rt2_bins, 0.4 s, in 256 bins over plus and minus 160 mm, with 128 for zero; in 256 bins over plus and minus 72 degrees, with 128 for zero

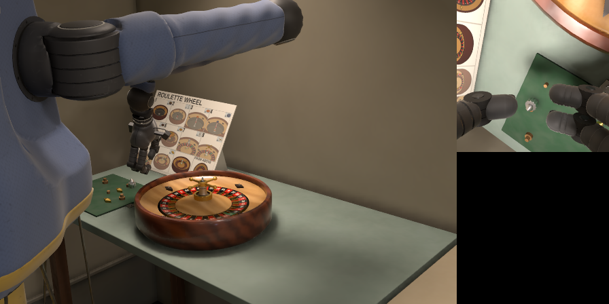R 745 -79 114, 41 13 -90, -91 17 -39, 30, tips 0 -27 158, 15 25 160, -15 25 160. Base. Camera -903 -731 716, 93 22 -31, 22 -98 -3

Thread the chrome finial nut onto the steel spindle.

0 156 168 109 116 165 149 205 128 128 128 128 128 128 128 128 128 128 128 128
